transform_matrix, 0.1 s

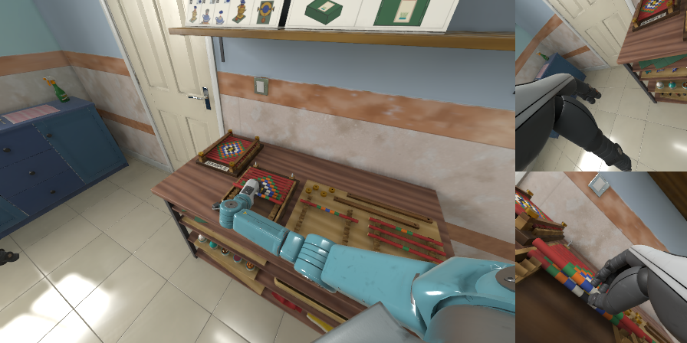R 606 -213 871, 37 -42 -83, 55 -62 56, 8, tips 15 36 124, 24 59 125, 6 58 125. L 367 336 1105, 0 0 -100, -100 0 0, 96, tips 15 12 123, 21 -106 124, 4 -106 125. Base. Head -22 41. Camera 127 -31 1432, 70 -28 -65, -37 -93 0
right matrix: 0.750 0.549 0.369 0.606 0.661 -0.622 -0.419 -0.213 -0.001 0.558 -0.830 0.871; gripper: 0.008; thumb: 0.015 0.036 0.124; index: 0.024 0.059 0.125; middle: 0.006 0.058 0.125
left matrix: 0.000 -1.000 0.000 0.367 -1.000 0.000 0.000 0.336 0.000 0.000 -1.000 1.105; gripper: 0.096; thumb: 0.015 0.012 0.123; index: 0.021 -0.106 0.124; middle: 0.004 -0.106 0.125
base: 0.000 0.000 0.000
head: -0.379 0.713

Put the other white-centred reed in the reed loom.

right matrix: 0.733 0.576 0.363 0.605 0.680 -0.599 -0.423 -0.212 -0.026 0.556 -0.831 0.862; gripper: 0.000; thumb: 0.015 0.050 0.119; index: 0.023 0.053 0.123; middle: 0.005 0.050 0.121
head: -0.377 0.712
